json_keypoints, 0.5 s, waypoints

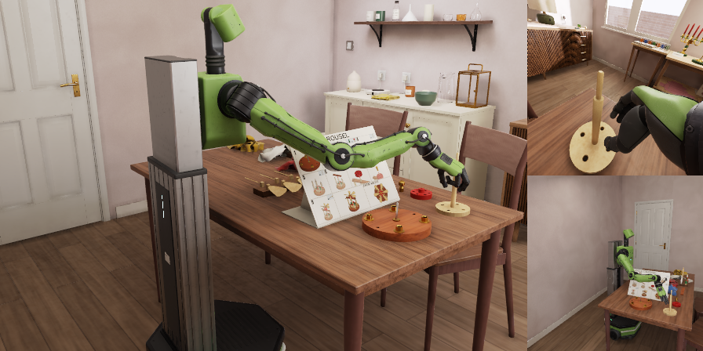R 705 -468 105, 35 15 -93, 39 -92 0, 36, tips 15 22 124, 24 72 125, 6 72 125, -10 40 66. Base. Camera -700 -1563 672, 49 82 -30, 86 -52 -2
{"arm": {"points": [663.3, -485.9, 216.5, 694.1, -442.6, 105.4, 715.7, -493.8, 105.4], "thumb": [15.2, 21.7, 124.1], "index": [23.6, 72.3, 125.2], "middle": [6.0, 72.1, 124.9], "ring": [-10.1, 40.3, 65.8]}, "base": [0.0, 0.0, 0.000]}

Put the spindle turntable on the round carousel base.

{"arm": {"points": [688.0, -475.3, 192.3, 715.4, -430.1, 81.1, 741.2, -478.9, 81.3], "thumb": [15.4, 21.7, 124.1], "index": [23.6, 71.9, 125.2], "ring": [-10.1, 39.6, 66.3]}, "base": [0.1, 0.0, 0.000]}
